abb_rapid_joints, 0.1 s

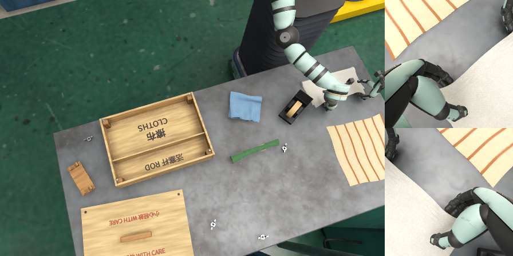R joints 57 19 -38 48 91 -100 59, 527 -102 887, -64 22 -73, 76 11 -64, 45, tips 13 10 105, 17 68 105, 3 68 105. L joints 62 16 -47 42 95 -95 59, 529 68 885, -65 -21 -73, -76 11 64, 46, tips 13 -10 105, 18 -68 106, 4 -69 105. Torso joints 338. Base. Camera 849 -855 2091, -29 10 -95, 31 95 1
T_ROB_R: MoveAbsJ [57.0,19.1,-38.2,47.9,91.4,-100.3,59.3], vmax, fine, tool0;
T_ROB_R: g_MoveTo 45.3;
T_ROB_R: Set_thumb [12.6,10.2,104.7];
T_ROB_R: Set_index [17.3,67.9,105.0];
T_ROB_R: Set_middle [3.0,68.3,104.8];
T_ROB_L: MoveAbsJ [61.8,16.3,-46.7,42.3,95.4,-94.6,59.2], vmax, fine, tool0;
T_ROB_L: g_MoveTo 45.9;
T_ROB_L: Set_thumb [12.6,-10.0,104.6];
T_ROB_L: Set_index [17.8,-68.1,105.6];
T_ROB_L: Set_middle [3.7,-68.9,105.1];
Set_torso [337.6];
Set_base [0.0,0.0,0.0];

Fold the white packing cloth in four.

T_ROB_R: MoveAbsJ [56.8,19.3,-38.3,48.6,91.2,-100.2,59.7], vmax, fine, tool0;
T_ROB_R: Set_thumb [12.7,10.4,104.1];
T_ROB_R: Set_index [17.3,68.0,105.0];
T_ROB_R: Set_middle [3.0,68.4,104.7];
T_ROB_L: MoveAbsJ [61.4,17.0,-46.6,44.0,95.2,-94.3,59.6], vmax, fine, tool0;
T_ROB_L: g_MoveTo 45.6;
T_ROB_L: Set_thumb [13.1,-9.6,104.5];
T_ROB_L: Set_index [18.0,-67.9,105.5];
T_ROB_L: Set_middle [3.6,-68.1,105.1];
